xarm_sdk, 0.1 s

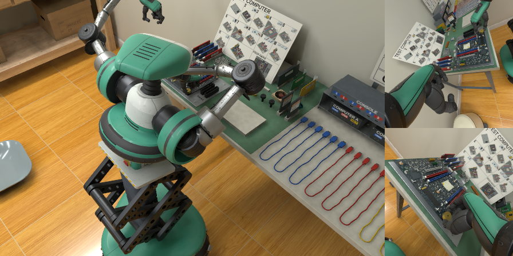R 362 123 886, 0 1 -100, 94 34 1, 8, tips 14 31 124, 16 64 126, 7 45 63, -10 42 56, -22 42 51. L 458 497 1023, 0 0 -100, -50 87 0, 22, tips 17 -21 106, 17 -72 108, 6 -44 74, -10 -41 66, -21 -39 59. Base. Camera -407 -819 1964, 43 52 -74, 76 -65 -1
right.set_servo_cartesian([362.5, 123.1, 886.4, 179.7, -0.5, 109.9])
right.set_gripper_position(68)
right.move_thumb(14.5, 31.5, 123.6)
right.move_index(15.8, 63.7, 125.6)
right.move_middle(6.9, 44.6, 62.8)
right.move_ring(-10.1, 42.5, 56.0)
right.move_little(-21.6, 41.5, 50.8)
left.set_servo_cartesian([457.8, 497.2, 1023.1, 179.9, -0.1, -150.1])
left.set_gripper_position(195)
left.move_thumb(16.5, -20.9, 106.5)
left.move_index(17.0, -72.1, 107.9)
left.move_middle(6.3, -43.7, 73.9)
left.move_ring(-9.6, -40.6, 66.4)
left.move_little(-21.0, -39.5, 59.4)
base.move(0.0, 0.0, 0.0)

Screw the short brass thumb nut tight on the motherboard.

right.set_servo_cartesian([361.8, 125.9, 887.1, 179.7, -0.4, 80.4])
right.set_gripper_position(0)
right.move_thumb(16.3, 45.6, 119.1)
right.move_index(18.1, 46.6, 120.0)
right.move_middle(6.9, 44.7, 62.8)
right.move_ring(-10.1, 43.1, 55.8)
right.move_little(-20.9, 40.7, 51.4)
left.set_servo_cartesian([457.6, 497.4, 1022.9, 179.9, -0.1, -150.1])
left.set_gripper_position(196)
left.move_thumb(16.8, -20.6, 106.7)
left.move_middle(6.3, -43.0, 73.8)
left.move_ring(-9.6, -41.0, 65.8)
left.move_little(-21.7, -39.5, 59.6)
base.move(-0.3, 0.1, 0.0)
